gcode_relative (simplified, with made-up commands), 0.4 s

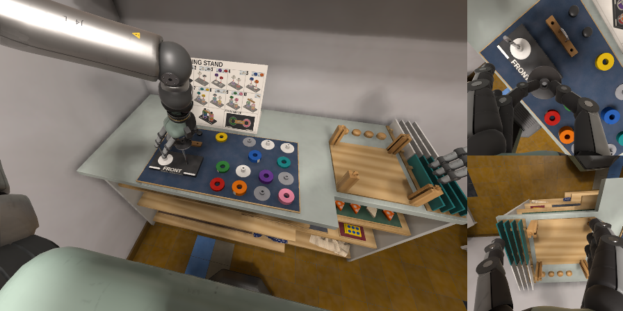R 472 -504 241, 0 0 -100, 0 100 0, 126, tips 0 -75 145, 23 74 147, 0 74 147, -23 74 147. L 521 275 158, 23 25 -94, 73 -68 0, 12, tips 0 15 145, 23 -81 144, 0 -15 146, -23 -79 145. Base. Head 12 50. Camera 129 15 596, 63 13 -77, 20 -98 0

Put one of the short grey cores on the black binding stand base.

T1 G91 G1 X0.3 Y-0.1 Z-0.2
T2 G91 G1 X-4.7 Y5.5 Z-0.2 A0.3 B0.1 C-1.2 S0.4
